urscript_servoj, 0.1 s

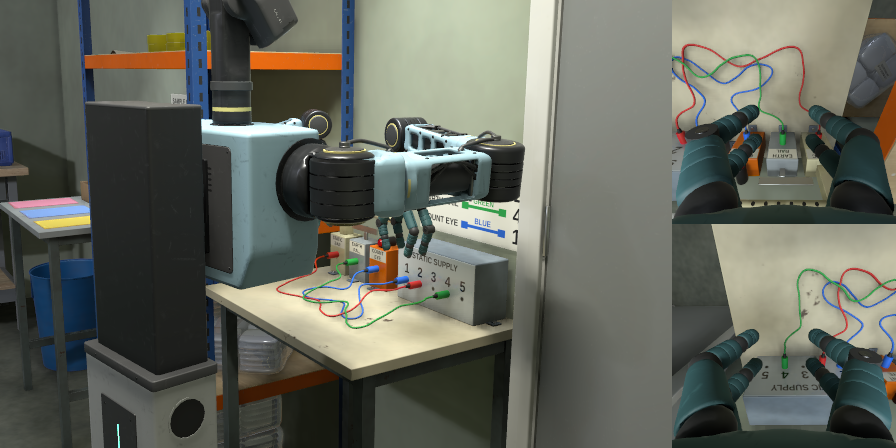R joints 91 17 -84 91 91 -96 -7, 457 -7 988, 0 0 -100, 16 99 0, 51, tips 19 -33 131, 19 33 131, -19 33 131, -19 -33 131. L joints 70 54 -56 91 78 -107 -68, 511 321 988, 0 0 -100, 16 99 0, 50, tips 18 33 131, 19 -33 131, -19 -34 131, -19 33 131. Torso joints 683. Base. Camera -644 -986 1326, 67 72 -20, 73 -68 1
servoj([1.5853, 0.3007, -1.4724, 1.5837, 1.5812, -1.6722, -0.1220]) # right
rq_move(140) # right
set_thumb([0.019, -0.033, 0.131]) # right
set_index([0.019, 0.033, 0.131]) # right
set_middle([-0.019, 0.033, 0.131]) # right
set_ring([-0.019, -0.033, 0.131]) # right
servoj([1.2193, 0.9496, -0.9732, 1.5803, 1.3608, -1.8743, -1.1938]) # left
rq_move(140) # left
set_thumb([0.018, 0.033, 0.131]) # left
set_index([0.019, -0.033, 0.131]) # left
set_middle([-0.019, -0.034, 0.131]) # left
set_ring([-0.019, 0.033, 0.131]) # left
set_torso([0.683])
set_base([0.000, 0.000, 0.0000])

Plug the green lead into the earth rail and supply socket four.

halt
